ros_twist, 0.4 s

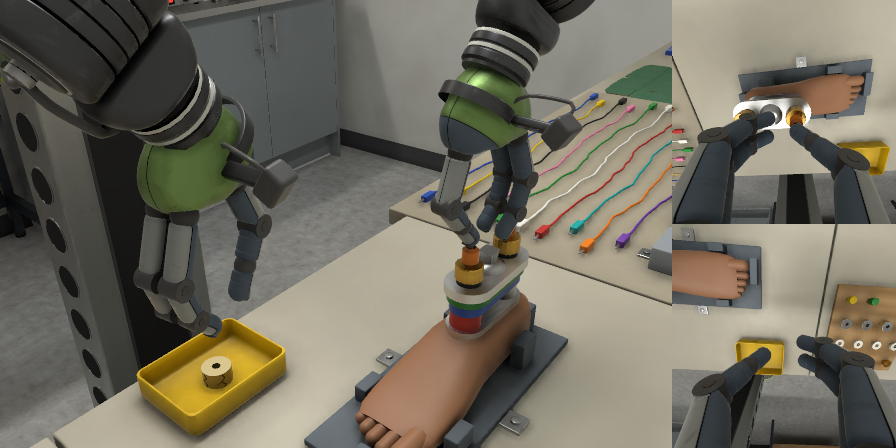R 526 -265 193, 0 0 -100, 15 -99 0, 28, tips 0 -23 146, 12 22 147, -12 23 146. L 615 -20 178, 1 5 -100, -21 -98 -5, 16, tips 0 15 144, 12 -18 146, -12 -18 147. Base. Camera 865 -500 464, -60 65 -47, 75 66 -4

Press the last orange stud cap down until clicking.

right_twist: {linear: {x: 0.003, y: 0.001, z: -0.001}, angular: {x: 0.00, y: 0.00, z: 0.00}}
right_gripper: {position: 0.028}
right_thumb: {thumb_x: 0.000, thumb_y: 0.000, thumb_z: 0.000}
right_index: {index_x: 0.000, index_y: 0.000, index_z: 0.000}
right_middle: {middle_x: 0.000, middle_y: 0.000, middle_z: 0.000}
left_twist: {linear: {x: 0.005, y: 0.008, z: 0.066}, angular: {x: 0.00, y: 0.00, z: 0.00}}
left_gripper: {position: 0.034}
left_thumb: {thumb_x: 0.000, thumb_y: 0.005, thumb_z: 0.002}
left_index: {index_x: 0.000, index_y: 0.000, index_z: 0.000}
left_middle: {middle_x: 0.000, middle_y: 0.000, middle_z: 0.000}
cmd_vel: {linear: {x: 0.000, y: 0.000}, angular: {z: 0.000}}
